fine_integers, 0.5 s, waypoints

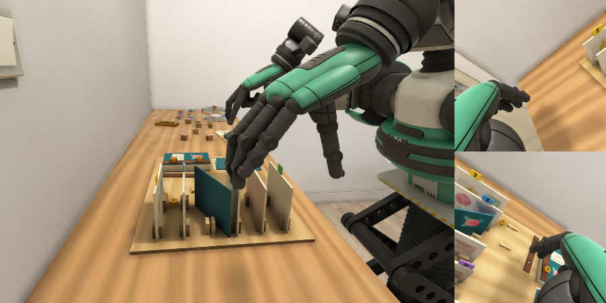R 482 -73 194, 0 -1 -100, 99 -11 0, 96, tips 15 -12 123, 23 106 124, 6 106 125, -10 40 69, -22 39 62. L 523 287 216, 0 0 -100, -100 0 0, 96, tips 15 12 123, 21 -106 124, 4 -106 125, -13 -107 122, -28 -104 102. Base. Camera 626 559 330, -12 -94 -32, -99 11 3
48219,-7313,19430,23409,20906,-76,9600,1514,-1233,12298,2325,10554,12429,588,10636,12531,-981,3958,6926,-2161,3888,6162,52250,28750,21557,22224,-22197,21,9600,1509,1203,12307,2107,-10568,12423,402,-10621,12530,-1250,-10691,12154,-2810,-10438,10221,0,0,0

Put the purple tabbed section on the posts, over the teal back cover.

48600,-4366,18997,23084,21279,-120,6383,1536,757,12430,2344,8158,12537,582,8621,12529,-972,3975,6605,-2158,3891,6085,49962,27940,20426,19441,-24736,748,9600,1509,1203,12307,2107,-10568,12423,402,-10621,12530,-1251,-10691,12154,-2810,-10438,10221,-1,5,2
